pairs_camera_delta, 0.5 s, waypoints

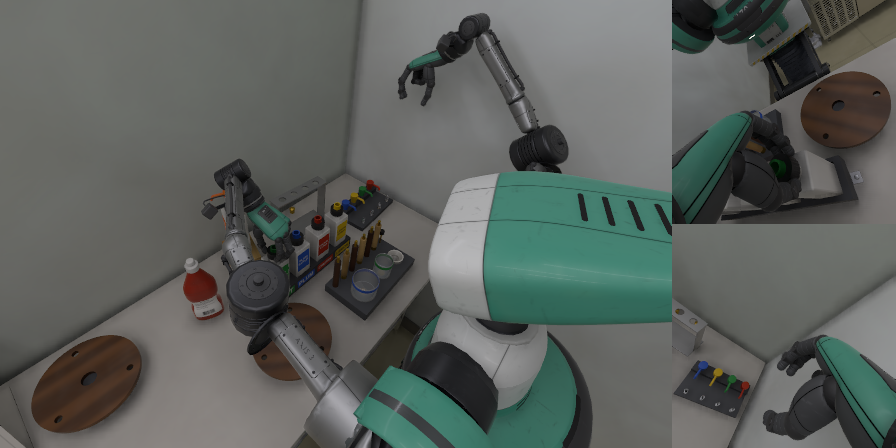R 226 -369 901, -7 72 69, -74 -50 46, 53, tips 15 13 124, 24 80 126, 7 81 125, -10 40 66, -22 39 59. L -162 76 795, -7 72 69, -89 -36 29, 30, tips 15 -22 124, 24 -64 125, 6 -70 125, -11 -43 56, -22 -42 51. Base. Camera 800, 7 -72 -69

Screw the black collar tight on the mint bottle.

R: position x=+0 y=+0 z=+0 grip=-1 thumb thumb_x=+0 thumb_y=+0 thumb_z=+0 index index_x=+0 index_y=+0 index_z=-1 middle middle_x=+0 middle_y=+1 middle_z=+0 ring ring_x=+0 ring_y=+0 ring_z=+0 little little_x=+0 little_y=+0 little_z=+0 | L: position x=+0 y=-1 z=+1 rotation rx=+1.3 ry=-14.9 rz=-14.2 grip=+5 thumb thumb_x=+0 thumb_y=+3 thumb_z=+0 index index_x=+0 index_y=-4 index_z=+0 middle middle_x=+0 middle_y=-3 middle_z=+0 ring ring_x=+0 ring_y=+0 ring_z=+0 little little_x=+0 little_y=+0 little_z=+0 | base forward=+0 left=+0 turn_left=+0.0
